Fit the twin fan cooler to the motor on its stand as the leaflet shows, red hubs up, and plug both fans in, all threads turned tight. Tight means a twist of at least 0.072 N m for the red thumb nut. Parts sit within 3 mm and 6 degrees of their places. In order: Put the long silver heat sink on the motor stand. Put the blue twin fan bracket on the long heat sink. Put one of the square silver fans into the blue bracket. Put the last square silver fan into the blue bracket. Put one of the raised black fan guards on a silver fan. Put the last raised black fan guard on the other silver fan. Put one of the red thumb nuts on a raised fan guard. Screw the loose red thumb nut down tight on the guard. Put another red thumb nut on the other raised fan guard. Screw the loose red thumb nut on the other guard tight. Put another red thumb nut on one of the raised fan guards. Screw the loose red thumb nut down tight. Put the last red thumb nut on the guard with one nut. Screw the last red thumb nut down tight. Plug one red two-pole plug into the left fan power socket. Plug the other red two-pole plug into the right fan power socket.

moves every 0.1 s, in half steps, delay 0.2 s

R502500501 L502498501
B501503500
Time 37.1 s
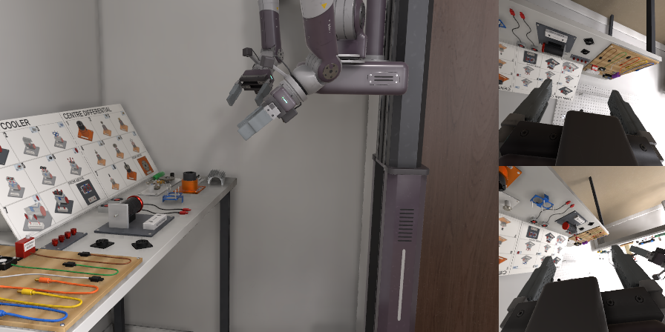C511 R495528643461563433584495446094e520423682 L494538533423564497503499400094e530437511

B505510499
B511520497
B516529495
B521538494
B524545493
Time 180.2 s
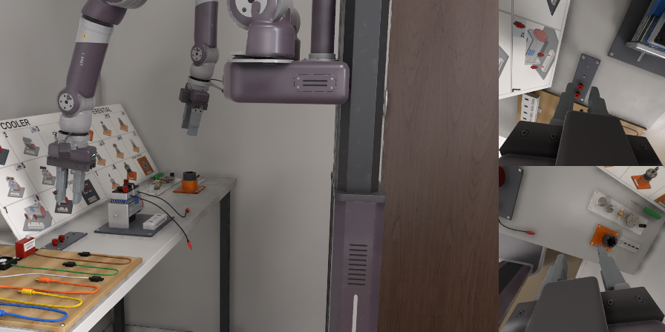C511 R455550628479597514462479590052e478425614 L394580535487599505599513498026e435461522

L493534474497478486500
L496522481498484492500
L498510489
hold
L503500499500500500500
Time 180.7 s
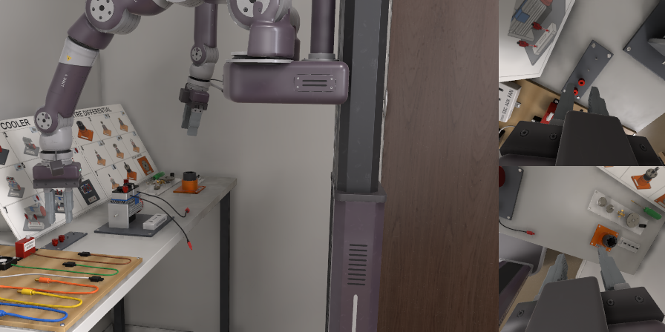C511 R455550628479597514462479590052e478425614 L392589528499600501598500518026e431474517

hold
hold
L500518500
L501538498
L503544499
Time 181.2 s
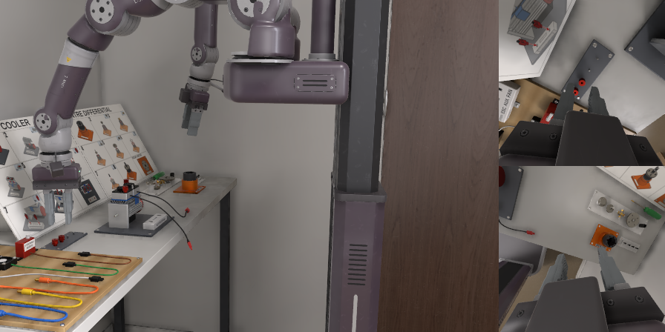C511 R455550628479597514462479590052e478425614 L391590528499600501598500518026e431475517

L500536500499498502500
L503520499
L503504499
hold
L501498498502500501483
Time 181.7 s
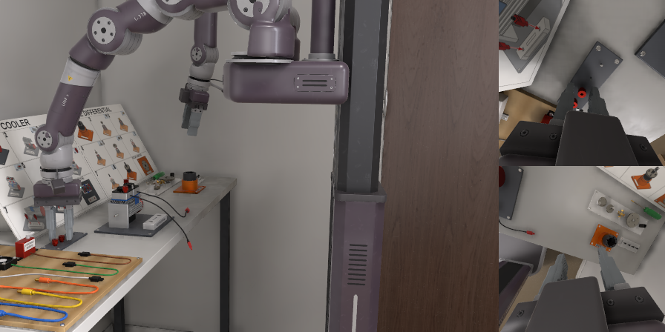C511 R455550628479597514462479590052e478425614 L392599528500600501598500519026e431485517

hold
L501498498500500500500
hold
hold
L501498498500500500496
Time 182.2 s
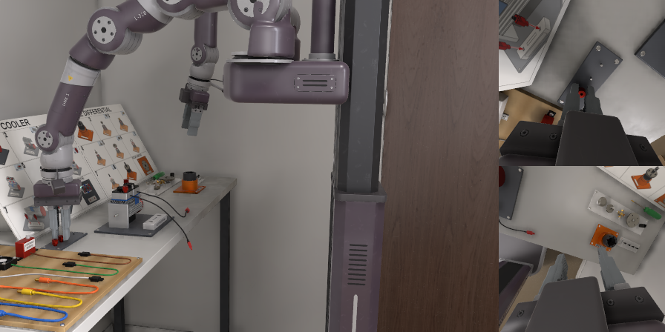C511 R455550628479597514462479590052e478425614 L392599528499600501598500519012e431484517

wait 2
L502474501501498506500
L502448504503492509500
L505434510506484513500
L509434515506476516500
L508434517508472517500
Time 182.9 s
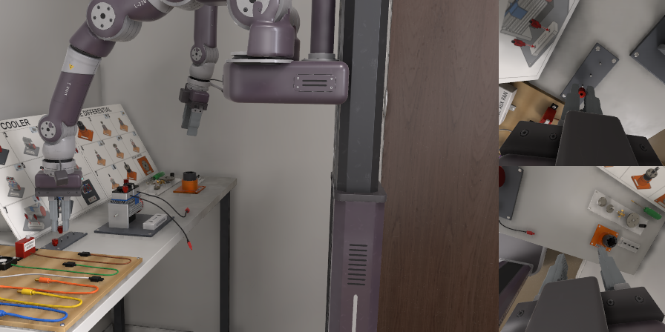C511 R455550628479597514462479590052e478425614 L392592529494600503597505523012e431478518

L508436520511472517500
L510438521512472518500
L512440525514472519500
Re501500498 L519446534516474515500e520448518
L526454544518474509500
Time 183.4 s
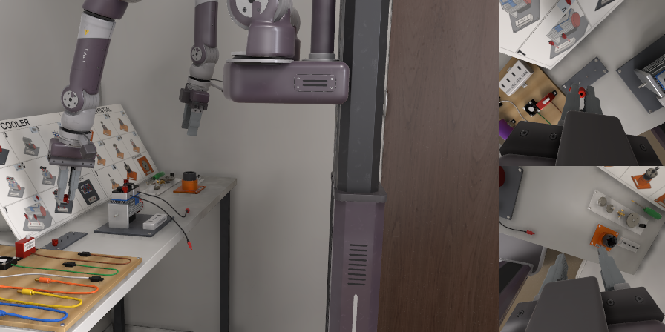C511 R455550628479597514462479590052e478425614 L394574534476597508586517548012e436458520

L538472556512476493500
L548490565504478479500
L553500568499480473500
L557506571495482471500
L557510571491482470500
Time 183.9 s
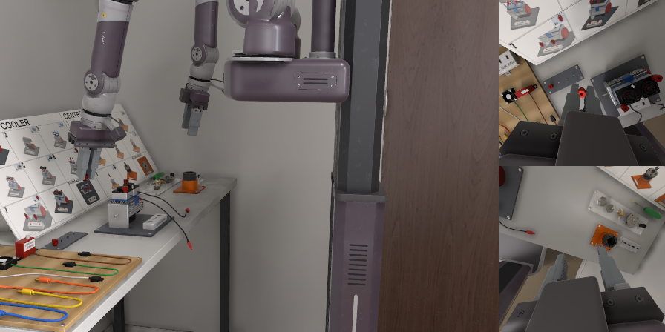C511 R456550628479597514462479590052e478425614 L403567548477597511572509568012e441448527

L554512564489482473500
L544510550492484480500
L530506534494484487500
L515502517497468493500
L507500504499446497500
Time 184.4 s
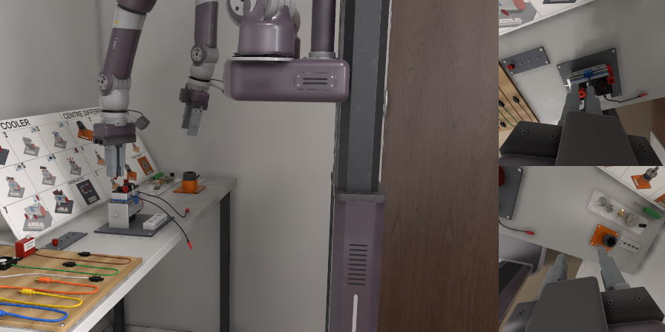C511 R456550628479597514462479590052e478425614 L415569565497600502561500579012e446452541

L501500498503428499500
L501500496502420501500
L501498498500424500500
L503498499500434500500
L501498498500460500500
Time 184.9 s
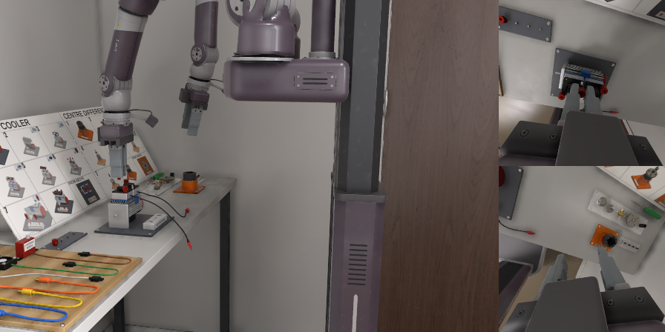C511 R455550628479597514462479590052e478425614 L416570566499600501507499600012e446454543

hold
hold
hold
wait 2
L501502498
L501508498500500500490
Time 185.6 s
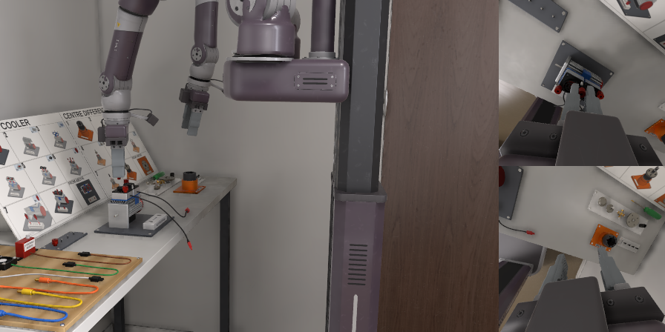C511 R455550628479597514462479590052e478425614 L416570566499600501483499599012e446454543

L501510498
L502510497
L502508497
L501508498
L501508498
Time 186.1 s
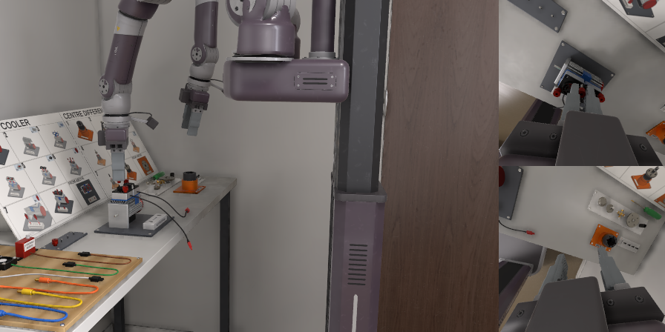C511 R455550628479597514462479590052e478425614 L416572566499600500483500599012e446456543

L501508498
L501508498
L501506498
L503504499
L501504498
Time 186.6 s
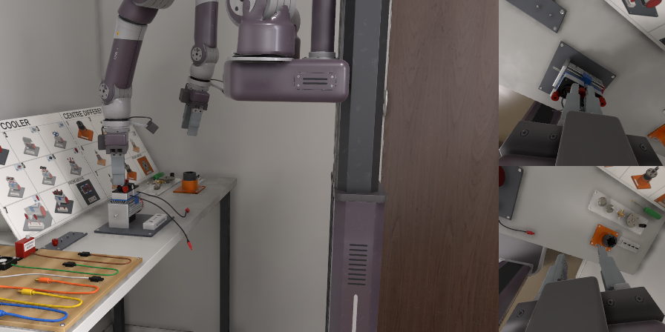C511 R455550628479597514462479590052e478425614 L416575566499600500483499599012e445458543

L501508498
L501510498
L501498498
hold
hold
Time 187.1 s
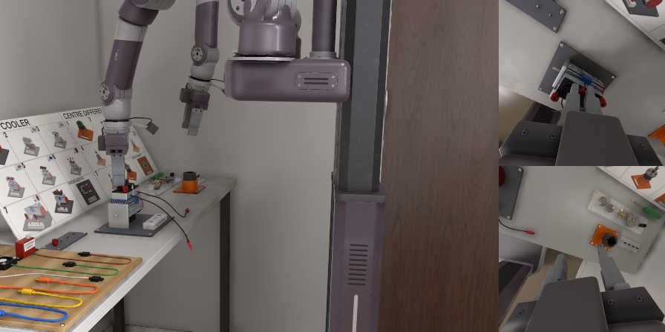C511 R456550628479597514462479590052e478425614 L416575566499600500483499599012e445459544

hold
hold
hold
L501498498502534501500
L501498498502570501500
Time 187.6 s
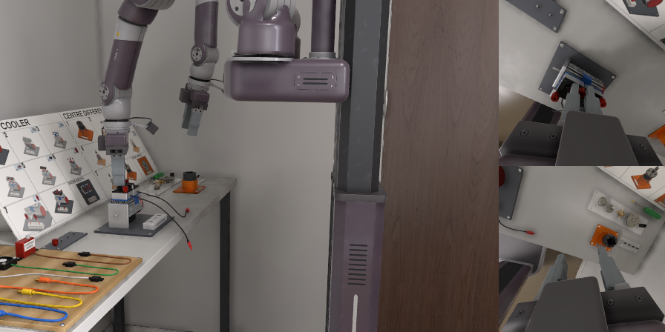C511 R456550628479597514462479590052e478425614 L416575566500600500483500599012e445459544

L501498498502588501500
L501498498500598500500
L501498498500600500500
L501498498501602503500
L501498498501604503500
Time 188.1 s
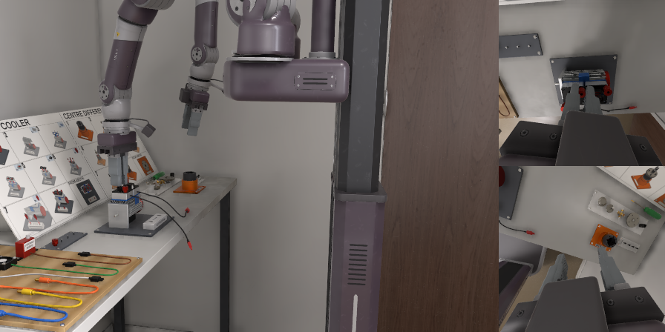C511 R455550628479597514462479590052e478425614 L416575566500600501551500586012e445459543

L501498498500604500500
L501498498500604500500
L502498497499604502500
L501498498499604502500
L501498498499602502500
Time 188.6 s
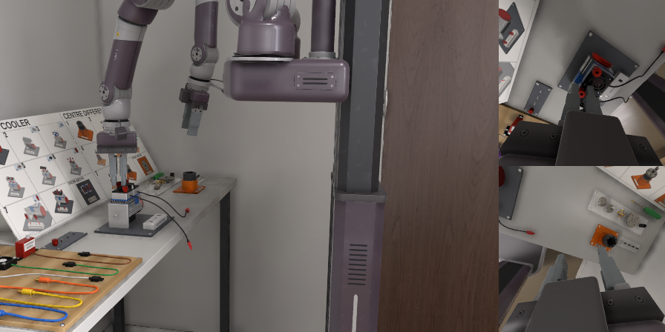C511 R455550628479597514462479590052e478425614 L416575566499600501600501507012e445459543

L501498498499602502500
L501498498499602502500
L501498498502602501500
L501498498502602501500
L501498498499604502500
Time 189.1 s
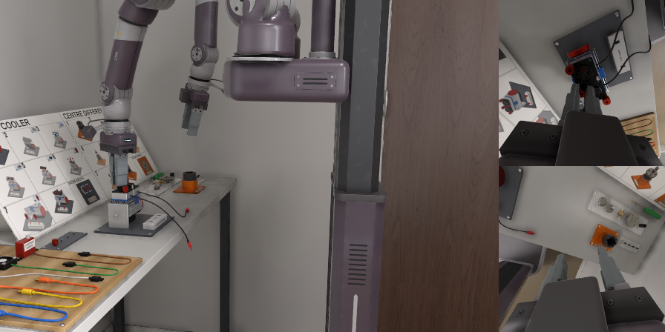C511 R455550628479597514462479590052e478425614 L416575566499600500563501423012e446459544

L501498498499600502500
L501498498502594501500
L501498498500582500510
L501498498500550500507
L504500498500512500500
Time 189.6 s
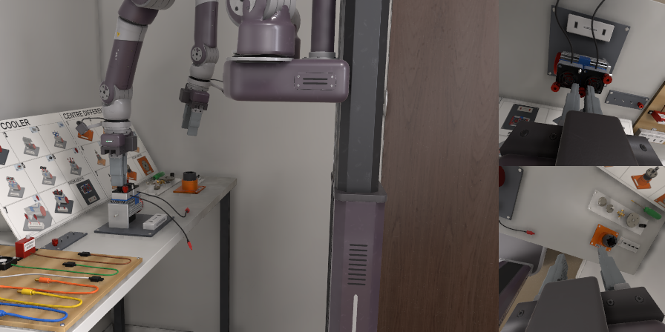C511 R455550628479597514462479590052e478425614 L416575566499600501477501403017e446459543

L502498497500468500500
L501496498500432500500
L501496498502408501500
L501496498502398501500
L502498497501396498500
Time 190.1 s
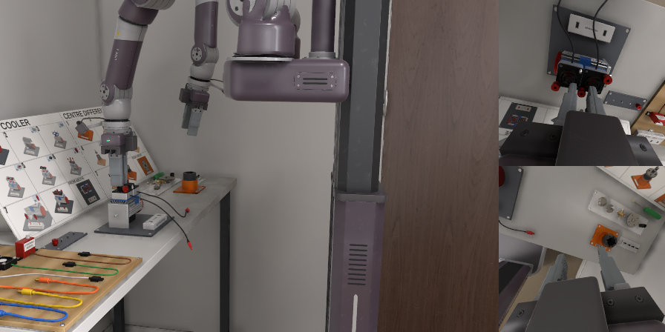C511 R455550628479597514462479590052e478425614 L416575566499600500496500400019e446459543

L501498498501396498500
L501498498500396500500
L501498498500394500500
L504498498500396500500
L501498498500394500500
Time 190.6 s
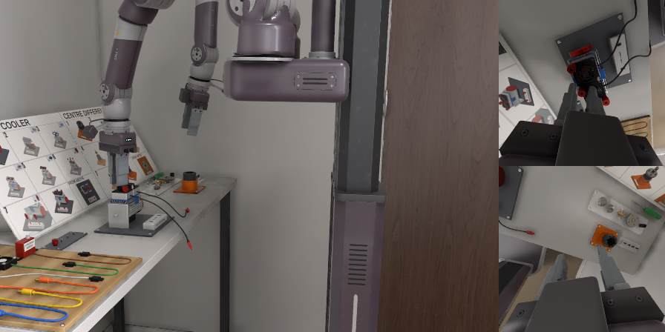C511 R455550628479597514462479590052e478425614 L416575566499600501580501440019e446458543

L501498498501396498500
L501500498501396498500
L501498498500394500500
L501498498500396500500
L504498498500396500500
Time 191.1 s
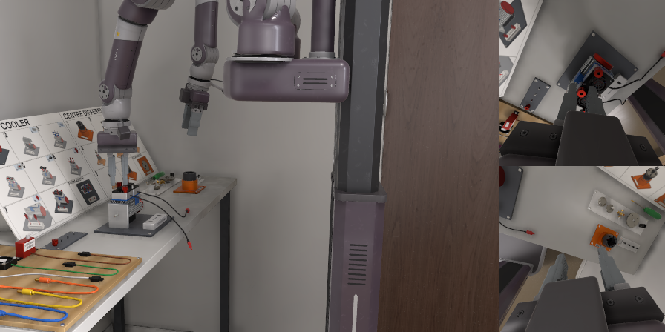C511 R455550628479597514462479590052e478425614 L416575566499600501594500534019e446459543

L502498497500394500500
L501498498502394501500
L501498498502396501500
L501498498501396498500
L501498498501394498500
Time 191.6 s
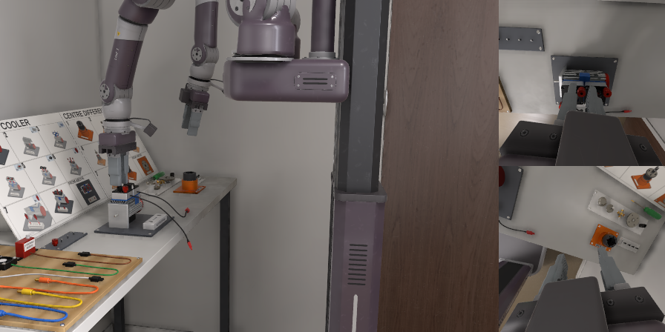C511 R455550628479597514462479590052e478425614 L416575566499600501524500597019e446458543

L501498498500394500500
L501498498500396500500
L503498499502396501500
L502498497502396501500
L502498497500394500500
